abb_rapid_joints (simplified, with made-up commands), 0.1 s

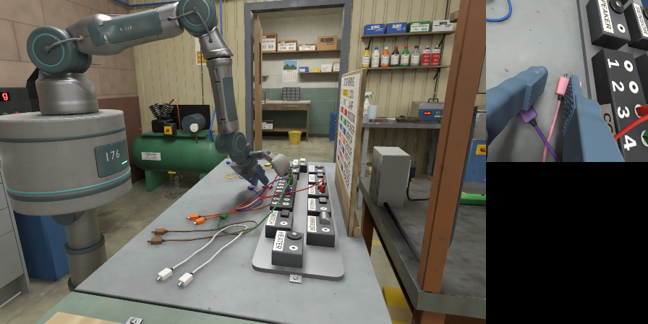R joints -15 71 102 126 42 -8, 574 280 890, 33 64 -69, 94 -28 18, 26. Torso joints 411. Base. Camera 735 -749 1237, -22 94 -25, 97 22 -2
MoveAbsJ [-14.6,71.3,102.3,126.3,42.0,-7.5], v10, fine, tool0;
g_MoveTo 26.4;
Set_torso [410.6];
Set_base [0.0,0.0,0.0];

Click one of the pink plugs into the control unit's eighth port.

MoveAbsJ [-14.4,71.0,102.3,125.9,41.9,-7.3], v30, fine, tool0;
g_MoveTo 21.4;
